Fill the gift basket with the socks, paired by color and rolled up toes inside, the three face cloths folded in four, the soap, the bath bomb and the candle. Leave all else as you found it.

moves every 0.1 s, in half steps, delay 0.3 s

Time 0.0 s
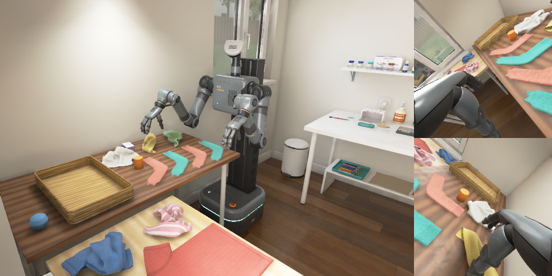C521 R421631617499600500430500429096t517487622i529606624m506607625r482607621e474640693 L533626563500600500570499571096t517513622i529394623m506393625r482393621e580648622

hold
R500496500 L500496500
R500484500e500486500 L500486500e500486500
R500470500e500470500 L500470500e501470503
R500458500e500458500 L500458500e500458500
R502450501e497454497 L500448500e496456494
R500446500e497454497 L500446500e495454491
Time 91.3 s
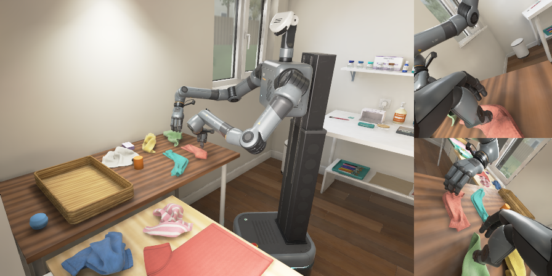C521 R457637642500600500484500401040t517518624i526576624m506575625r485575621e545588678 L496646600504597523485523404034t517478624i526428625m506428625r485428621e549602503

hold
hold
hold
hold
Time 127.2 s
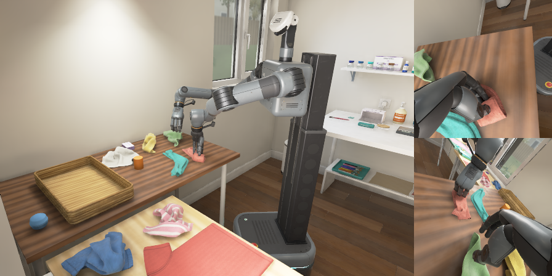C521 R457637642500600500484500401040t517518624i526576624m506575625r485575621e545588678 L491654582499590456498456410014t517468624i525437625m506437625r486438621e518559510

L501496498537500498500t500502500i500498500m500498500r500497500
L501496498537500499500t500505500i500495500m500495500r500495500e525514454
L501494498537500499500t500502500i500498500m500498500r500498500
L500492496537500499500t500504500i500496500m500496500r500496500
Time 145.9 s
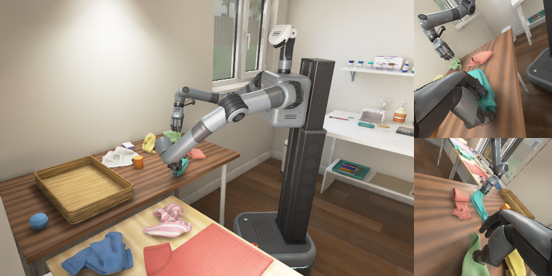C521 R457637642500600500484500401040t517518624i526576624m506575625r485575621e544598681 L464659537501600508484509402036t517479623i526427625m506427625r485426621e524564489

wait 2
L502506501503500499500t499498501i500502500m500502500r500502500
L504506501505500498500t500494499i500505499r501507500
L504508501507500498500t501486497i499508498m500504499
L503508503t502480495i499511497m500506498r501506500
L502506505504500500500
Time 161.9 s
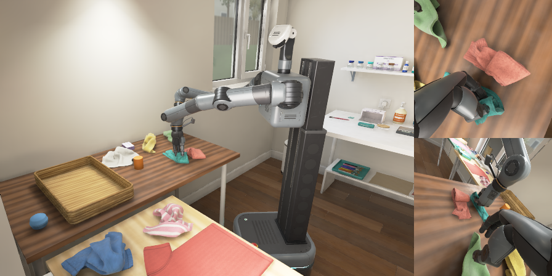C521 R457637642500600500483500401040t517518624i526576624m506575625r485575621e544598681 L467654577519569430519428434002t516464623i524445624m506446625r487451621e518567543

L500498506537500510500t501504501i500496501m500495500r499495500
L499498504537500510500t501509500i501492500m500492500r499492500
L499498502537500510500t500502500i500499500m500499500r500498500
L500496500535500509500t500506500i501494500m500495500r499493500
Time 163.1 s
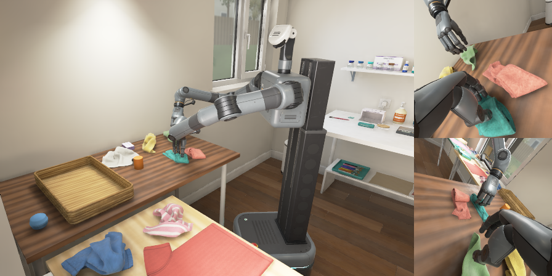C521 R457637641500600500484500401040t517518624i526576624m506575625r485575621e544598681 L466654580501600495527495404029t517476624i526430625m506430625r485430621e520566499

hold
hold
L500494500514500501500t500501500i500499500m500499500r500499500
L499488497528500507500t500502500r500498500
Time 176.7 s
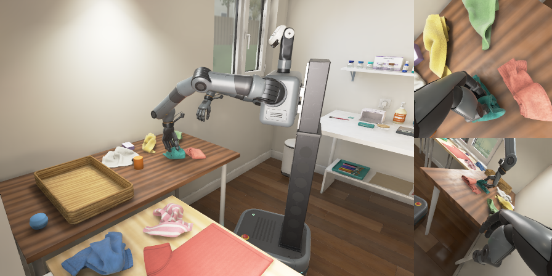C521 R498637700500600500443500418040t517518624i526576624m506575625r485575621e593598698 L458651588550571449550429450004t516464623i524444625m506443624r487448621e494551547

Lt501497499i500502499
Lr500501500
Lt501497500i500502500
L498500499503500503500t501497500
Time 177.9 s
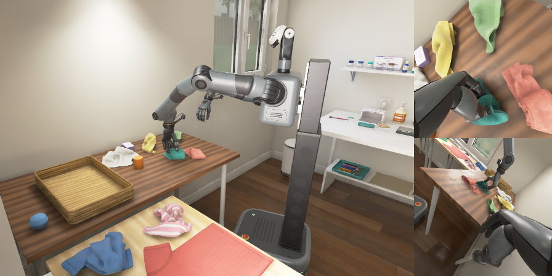C521 R498637699500600500443500418040t517518624i526576624m506575625r485575621e593598698 L456652589540583460559444442014t517469624i525438625m506438625r486441621e495543542

L499496502526502526500t500505500i500496500m500495500r500495500
L497494501526500526500i500497500
L497492501526500526500t500504500i500497500m500497500r500496500
L498494499524500520500i500498500r500498500
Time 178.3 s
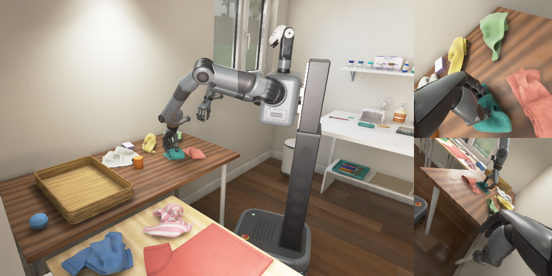C521 R498637700500600500443500418040t517518624i526576624m506575625r485575621e593598697 L455652590522595477568468433023t516473624i525433625m506433624r486433621e496535535

L498498499515502512500
Lm500499500
L500500500500500500500
hold
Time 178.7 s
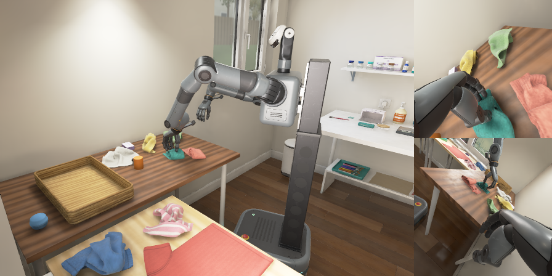C521 R498637700500600500443500418040t517518624i526576624m506575625r485575621e593598697 L454651591504600496571494430031t516477624i526430624m506430624r485429621e497533527

hold
hold
hold
hold
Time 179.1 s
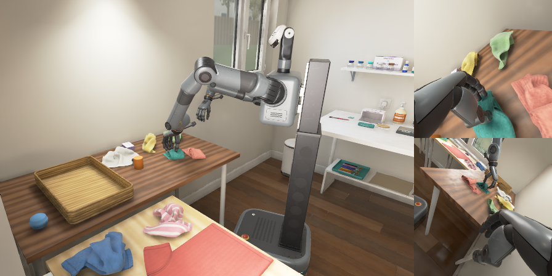C521 R498637700500600500443500418040t517518624i526576624m506575625r485575621e593598698 L454651591503600498571497429032t516478624i526429624m506429624r485429621e497534526

hold
hold
hold
hold
hold
hold
hold
hold
hold
hold
hold
hold
hold
hold
hold
hold
hold
hold
hold
hold
hold
hold
hold
hold
hold
hold
hold
hold
hold
hold
hold
hold
Lt500501500i500499500m500499500r500499500
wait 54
L500490500t501502500i500498500m500498500r500498500
L500480500t501501500m500499500r500499500
L500476500i500499500
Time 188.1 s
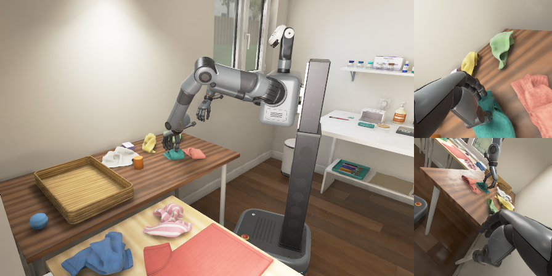C521 R498637700500600500443500418040t517518624i526576624m506575625r485575621e593598698 L454651591503600498571497429034t516478624i526428624m506428624r485428621e497534526

L500474500t500503500i500497500m500498500r500497500
L500454500500506500500m500497500
L502434501500510500500
L502424501500512500500t500504500i500496500m500496500r500496500
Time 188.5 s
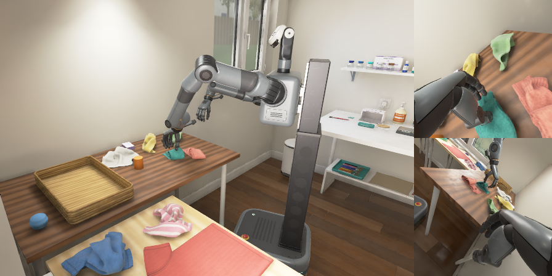C521 R498637700500600500443500418040t517518624i526576624m506575625r485575621e593598698 L454647591503600498571497429036t517479624i526427624m506427624r485427621e499531525

L503430499497512501500t500504500
L501458498498508499500
L500486500
hold
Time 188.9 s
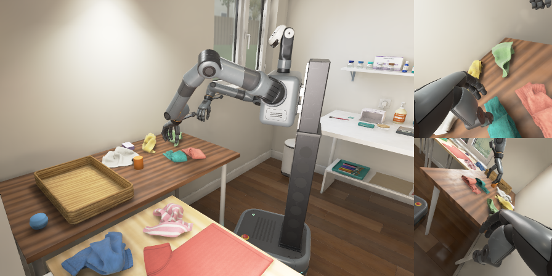C521 R498637700500600500443500418040t517518624i526576624m506575625r485575621e593598698 L454635591502600498566497425042t517483624i526424625m506423624r485423621e502526519

hold
hold
hold
hold
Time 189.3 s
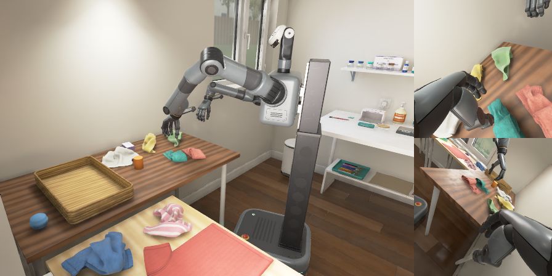C521 R498637700500600500443500418040t517518624i526576624m506575625r485575621e593598698 L454630591503600497564496423048t517485624i526421625m506421624r485421621e503524516

L499498502
hold
hold
hold
L502500501
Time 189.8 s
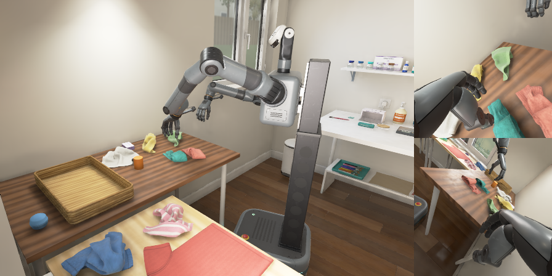C521 R498637700500600500443500418040t517518624i526576624m506575625r485575621e593598698 L454630591503600497564496423048t517486624i526421625m506421624r485421621e503524516

L503502508502502501500
L506502517504506501500
L512502530507510503500
L515502543511512504500
L520502553513514505500
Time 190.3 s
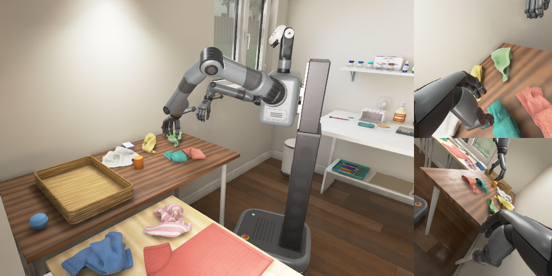C521 R498637700500600500443500418040t517518624i526576624m506575625r485575621e593598698 L454630592502600498563497422048t517486624i526421625m506421624r485421621e503524516

L523498563514516508500
L526494570518516509500
L526490577522516511500
L524486576525516514500
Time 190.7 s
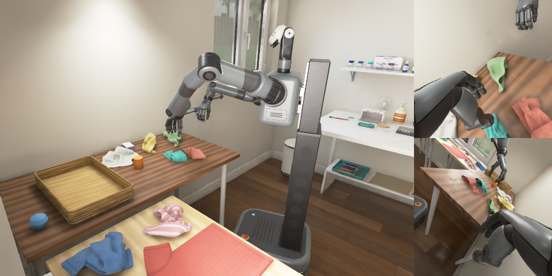C521 R498637699500600500443500418040t517518624i526576624m506575625r485575621e593598698 L458630602499600506555505417048t517486624i526421625m506421624r485421621e501529516

L520478575526514517500e488558491
L515470570525508518500e491562490
L505464562524502520500e494570483
L498460553524498520500e497576480
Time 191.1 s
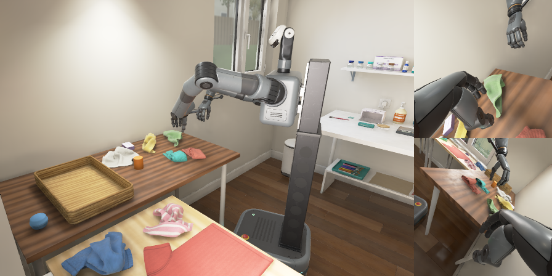C521 R498637700500600500443500418040t517518624i526576624m506575625r485575621e593598698 L463627622490596525542526413048t517486624i526421625m506421624r485421621e498541516

L492460542522494520500e500582483
L495468530519490516500e507590481
L501476520515488512500e513588479
L504484506512484509500e518590481
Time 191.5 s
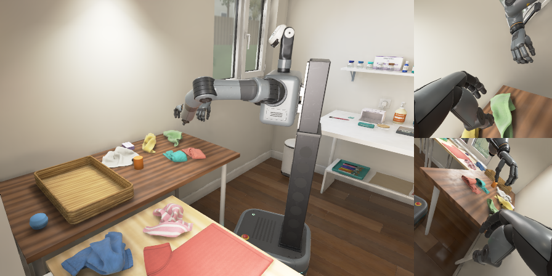C521 R498637700500600500443500418040t517518624i526576624m506575625r485575621e593597697 L463619634478590539537544418048t517486624i526421625m506421624r485421621e497551514

L503494493507482505500e526598482
L496500477502480501500e534594479
L489506461496480499500e541588478
L488510450493482495500e548586476
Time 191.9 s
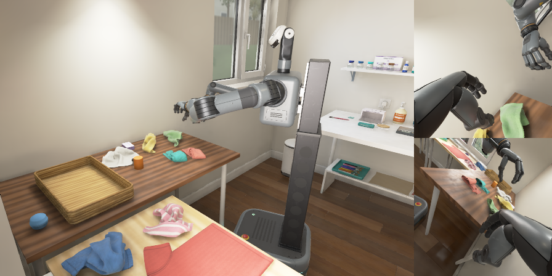C521 R498637700500600500443500418040t517518624i526576624m506575625r485575621e593598698 L463615637467583544541555427048t517486624i526421625m506421624r485421621e499570511

L490512442493484491500e552580477
L495516438492486488500e558576478
L497518432492490488500e562568479
L497520426492492488500e565562478
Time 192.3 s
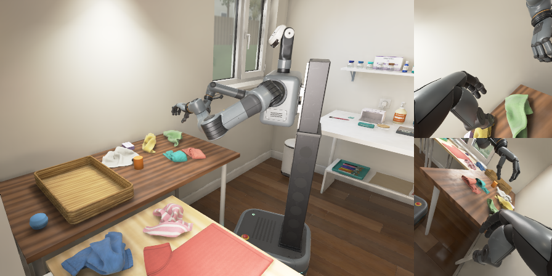C521 R498637700500600500443500418040t517518624i526576624m506575625r485575621e593598698 L460617626465586536554550432048t517486624i526421625m506421624r485421621e510593505

L499522422492492488500e566554479
L499524420492494488500e566546481
L502524419491496490500e563538482
L505524422491496490500e558532484
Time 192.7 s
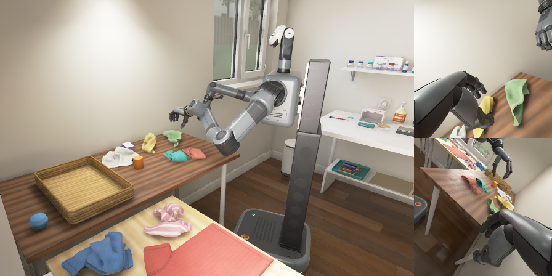C521 R498637700500600500443500418040t517518624i526576624m506575625r485575621e593598698 L460620612471591530562542433048t517486624i526421625m506421624r485421621e521603501

L507522428490498492500e553524486
L508518436492498493500e547518489
L507516445494498493500e540514490
L507514455495500496500e533510492
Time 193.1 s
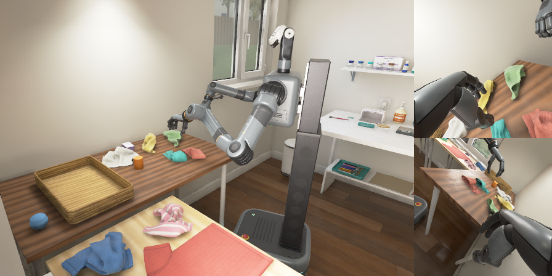C521 R498637699500600500443500418040t517518624i526576624m506575625r485575621e593598698 L461626595477595523567533433048t517486624i526421625m506421624r485421621e535612496

L505512465494500498500e524508492
L503506475e517504496
L503502488
hold
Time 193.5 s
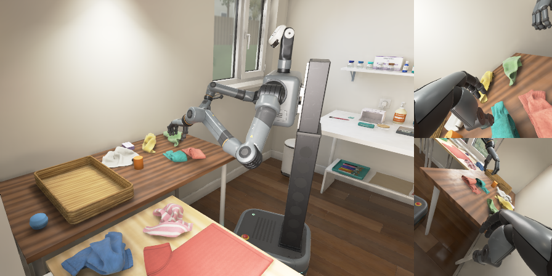C521 R498637700500600500443500418040t517518624i526576624m506575625r485575621e593598698 L463629583481596519568527432048t517486624i526421625m506421624r485421621e544615494

hold
L506526490504508501500t500501500i500499500m500499500r500499500
L511552478509516506500t500502500i500498500m500498500r500498500
L514562471512518509500i500498500m500498500r500498500
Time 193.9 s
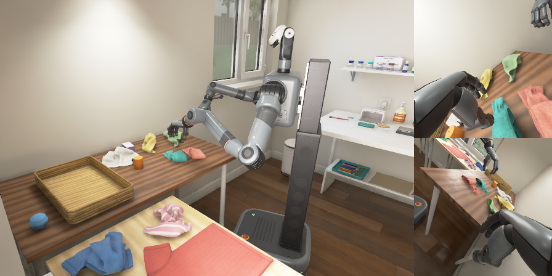C521 R498637700500600500443500418040t517518624i526576624m506575625r485575621e593598698 L463630581481596518569526432048t517486624i526421625m506421624r485421621e547616493

L513558473511516511500t500502500i500498500m500498500r500498500
L508552486512510509500t500503500i500497500m500497500r500497500
L501548496510504508500
L499544502510500508500t500504500i500496500m500496500r500496500
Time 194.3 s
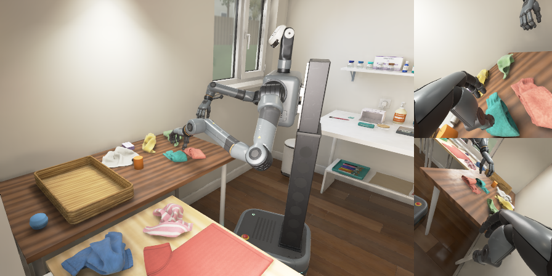C521 R498637699500600500443500418040t517518624i526576624m506575625r485575621e593598698 L465640577479594526560534427051t517487624i527419624m506419624r484419621e553614488

L499538502510500506500t500502500i500498500m500498500r500498500
L499528502507500505500t500503500i500498500m500497500r500497500
L497518501i500498500
L499512504
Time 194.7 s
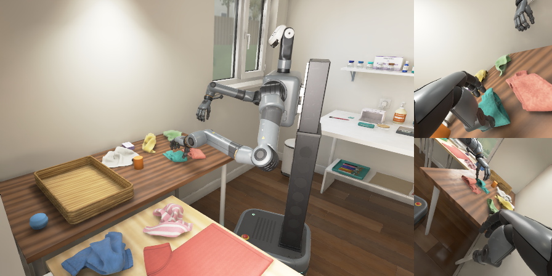C521 R498637700500600500443500418040t517518624i526576624m506575625r485575621e593598698 L466650576474590534555543428058t517490624i527416625m506416624r484416621e559614486

L499508504502500501500
L499506502
hold
hold
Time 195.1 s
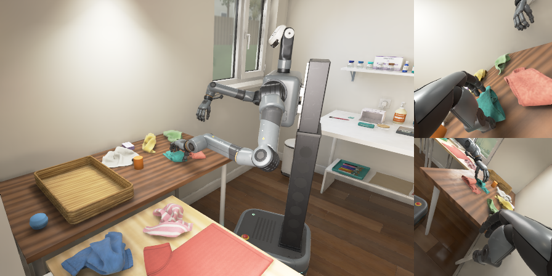C521 R498637700500600500443500418040t517518624i526576624m506575625r485575621e593598698 L465654577473589536554545429062t517493624i527414625m506414624r484414621e560615487

hold
L497502501501500503500t500499500i500501500r500505500
L496504505503500503500t501492500i500505500m500502500r501506500
L496504505505500504500t501485499i499509500m500504500
L496502505505500504500t501480498i499511499m500506499r500503500
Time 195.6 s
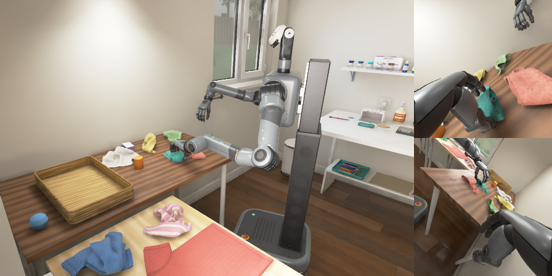C521 R498637700500600500443500418040t517518624i526576624m506575625r485575621e593598698 L465654577472589537554546430062t517493624i527414625m506414624r484414621e560615487

L496504505505500504500t501483497i499511499m500508499r500505500
L496504505505500504500t501486497i499510499m500509499r501507500
L497504503507500505500t500490498i499508499m500508499r501508500
L499504504509500506500t500493499i499507499m500508500r501508500
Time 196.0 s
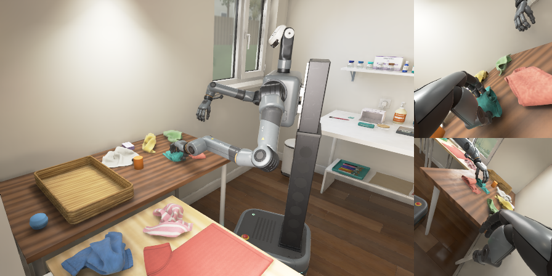C521 R498637700500600500443500418040t517518624i526576624m506575625r485575621e593598698 L464655578470587540552550431038t518476622i526424624m506419624r484420621e559615488

L499504504509500506500t500494499i500506499m500506500r501507500
L497504501509500506500t500495499i500506499m500506500r500506500
L497502501506500507500t500495499i500505500m500505500r500505500
L499500502507500505500t500495499i500505500m500504500r500504500
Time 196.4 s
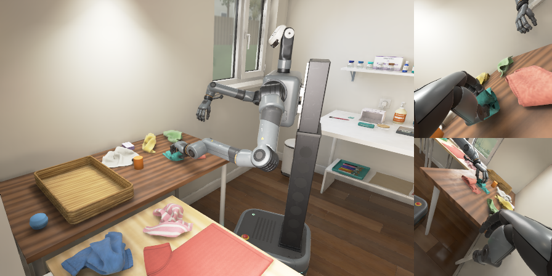C521 R498637700500600500443500418040t517518624i526576624m506575625r485575621e593598698 L463656579466583545550556434015t518464620i525435623m506430623r485430621e559615487

Lt501494499i500505499m500504499r500504500
Lt501494499i500506499m500504500r500503500
Lt501493498m500504499r500503500
Li499507498m500504499r500503500
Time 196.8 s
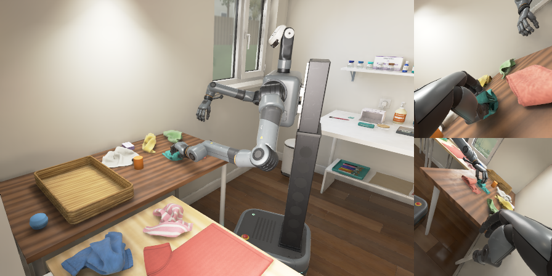C521 R498637700500600500443500418040t517518624i526576624m506575625r485575621e593598698 L463656580463579548548561437009t518461620i525438623m506434623r486436621e558613486

Lt501492498m500504499r500503500
Li499507498
Lm500504499
Lt501491497i499508498r500501500
Li499509498m500504499r500502500
Lm500504499
Lt501490497
Li499509497m500505499r500501500
Lt501490497
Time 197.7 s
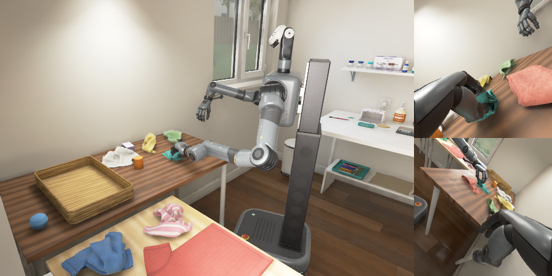C521 R498637700500600500443500418040t517518624i526576624m506575625r485575621e593598698 L463656580463579548548561437006t518461622i525439624m506438624r486442621e558613486

Lt501492498r500501500
Lt500493498i499507498m500504499r500502500
Lt500495498i499506498m500503499
Lt500497499i500505499
Lt500499500i500504499m500502499
Lt500499500i500503499
Lt499500500
Lt500501500i500502500m500501500
Li500501500
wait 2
Lt500500501
hold
L499498502496500499500t500498500i500502500
L496486505485502490500t501491497i500506498m500503499r500501500
L494476509473500481500t501485495i499509497m500505498r500502500
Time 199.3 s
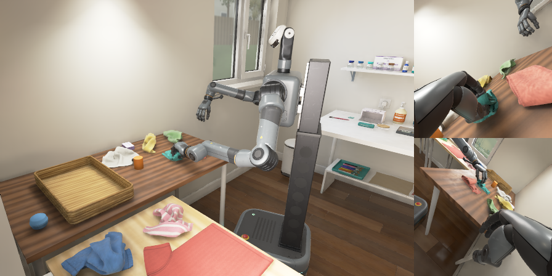C521 R498637700500600500443500418040t517518624i526576624m506575625r485575621e593598698 L463656580463579548548561437010t517466623i525439625m506439625r487444621e558613486

L492472510470498477500
L492472510470496477500
L489474511470494477500
L486476514471494476500
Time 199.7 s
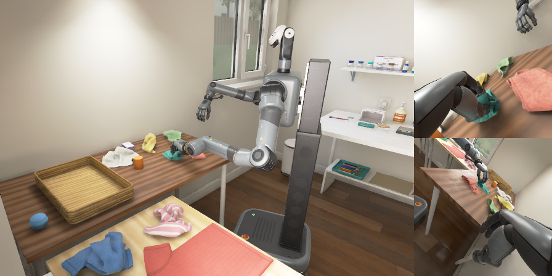C521 R498637699500600500443500418040t517518624i526576624m506575625r485575621e593598698 L462653581472588537553547430006t517463623i525441624m506440624r487445621e556618491

L484478518471496476500t501489496e428494534
L482482519471496476500i499507498m500503499
L481486521471496476500i499506498
L481488521471496476500t501490497
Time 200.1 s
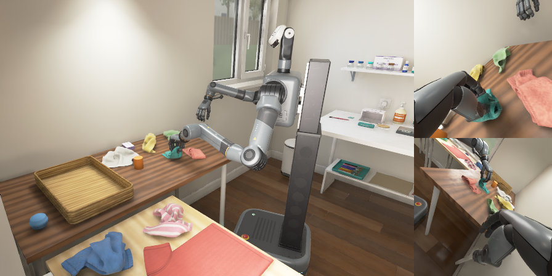C521 R498637699500600500443500418040t517518624i526576624m506575625r485575621e593598698 L460649582485597519561524425006t517463623i525441624m506441624r487446621e548618496

L481492521471496476500
L479494522473496476500
L478498524473498476500t501490497
L480500524473498476500t501491497
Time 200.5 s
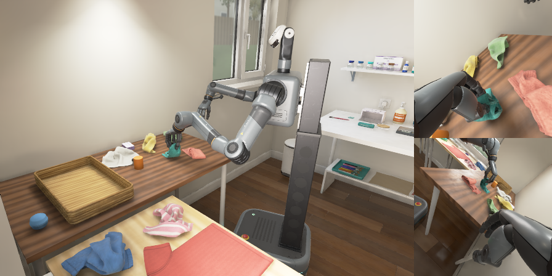C521 R498637700500600500443500418040t517518624i526576624m506575625r485575621e593598698 L456645586505600494566493425006t517464623i525441624m506441624r487446621e527613508

L480502522475500477500i500505499
L479504522476500478500
L479508522476500478500
L480510522476500480500t501492498i500504499
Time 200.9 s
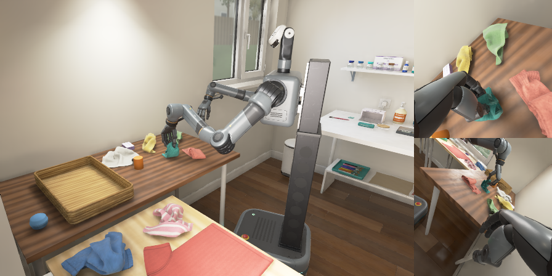C521 R498637700500600500443500418040t517518624i526576624m506575625r485575621e593598698 L453645590521595477564469430006t517464623i525442624m506441624r487446621e516608518

L481510521478500480500t501493498m500502500
L482512519481500484500t501494498
L484514518482500484500i500503499
L486518518482502484500t501495499r500501500
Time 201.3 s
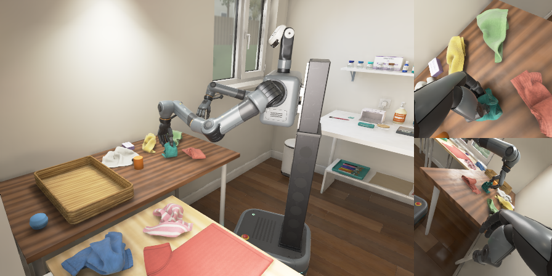C521 R498637700500600500443500418040t517518624i526576624m506575625r485575621e593598698 L449646594536584460557446438006t517464623i525442624m506441624r487446621e507600534

L489520517484502485500t501496499i500502499
L490514509488500491500
L494504500494498498500t500496499m500501500
Li500502500
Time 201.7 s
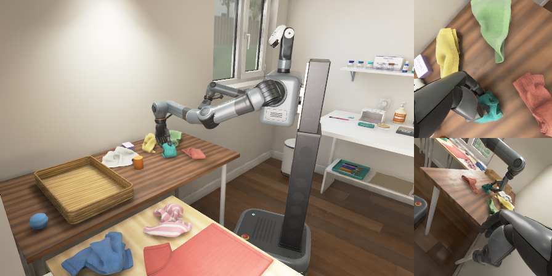C521 R498637699500600500443500418040t517518624i526576624m506575625r485575621e593598698 L446649597546572449548431446007t517465623i525442624m506441625r487446621e503589553

hold
hold
Lt500497499
hold
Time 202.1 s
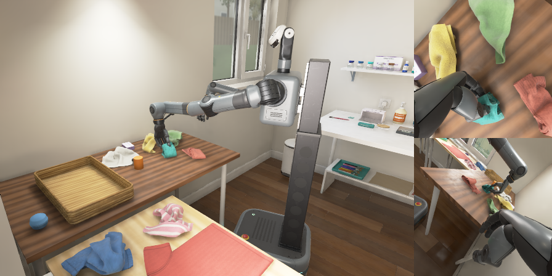C521 R498637700500600500443500418040t517518624i526576624m506575625r485575621e594598698 L445650599549567445545426450008t517465624i525441624m506441625r487447621e505581567

L503504503504500501500t500498499i500501499m500501499r500499500
L499500502512500509500t500500499i500499500m500499500r500496500e498554439
L494498500519498518500t500502500i500497500m500497500r499492500
L490496498524498522500t500505500i501494500m500494500r499492499
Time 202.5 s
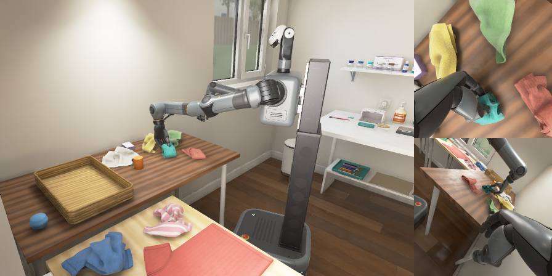C521 R498637700500600500443500418040t517518624i526576624m506575625r485575621e593598697 L444650598549568445546426450008t517466624i525441625m506441625r487447621e505581567

L492498503527500524500i500496500m500496500r499493500
L493498506527500524500t500507500i501494500m500494500r499492500
L494498509527500524500t500503500i500497500m500498500r500495500
L493498508526500526500t500505500i500495500m500496500r499494500
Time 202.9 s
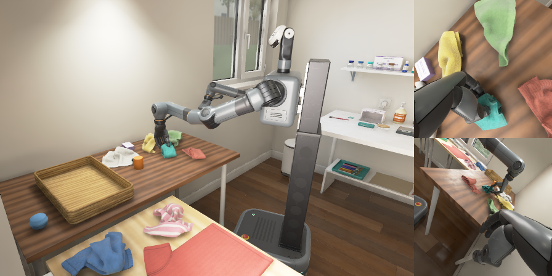C521 R498637699500600500443500418040t517518624i526576624m506575625r485575621e593598698 L443651600539581457555441440016t517469623i525437625m506436625r486439621e506596548

L493498506526498526500t500502500i500497500r500497500
L496496505527500524500t500504500i500496500m500496500r500496500
L496496505527500524500
L496496505527500524500t500503500i500497500m500497500r500497500
